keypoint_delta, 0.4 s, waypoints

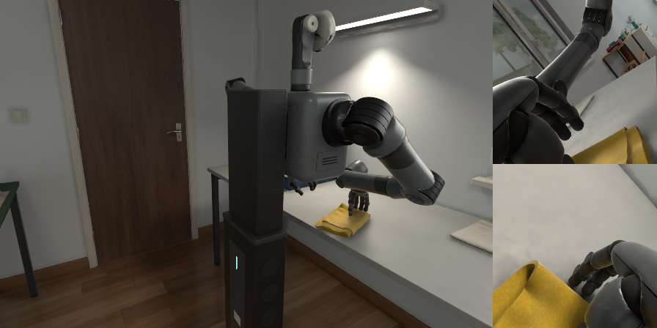R 485 534 1190, -11 99 -12, 66 16 73, 64, tips 16 6 123, 27 86 125, 6 87 125, -16 87 121. L 255 417 1149, 48 83 -30, -70 56 44, 40, tips 16 -18 124, 26 -75 125, 6 -75 125, -15 -75 121. Base. Camera 561, 0 26 97, 100 0 0

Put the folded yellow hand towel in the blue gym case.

R500506500498501497503501505t500500500i500500500m500500500r500500500 L499500501499503501504497496t500499500i500501500m500500500r500501500 B500500500
